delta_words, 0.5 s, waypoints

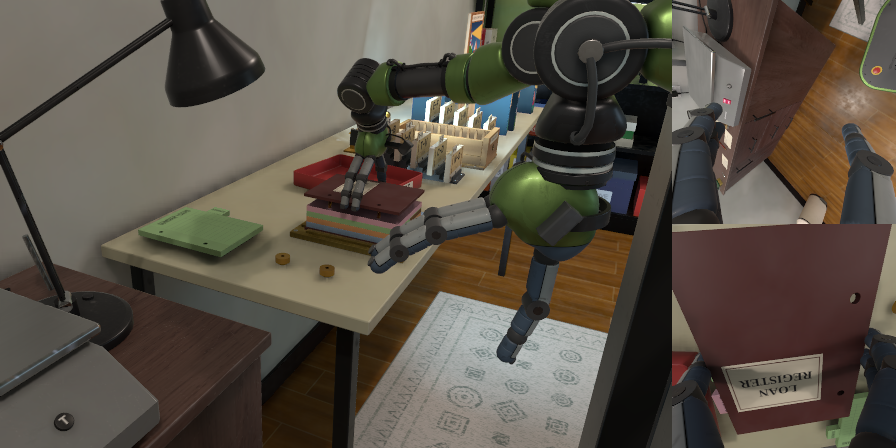R 77 408 1111, -4 100 -9, -44 -10 -89, 126, tips 0 -84 139, 12 85 139, -12 85 139. L 109 260 448, -59 81 6, 81 59 -6, 126, tips 0 75 145, 12 -74 147, -12 -74 147. Base. Camera 1286, 1 39 92, 100 -3 0

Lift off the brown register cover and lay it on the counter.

R left 45 up 19 near 76 tipaway 0t500512505i500486506m500488506 L right 0 B500500500
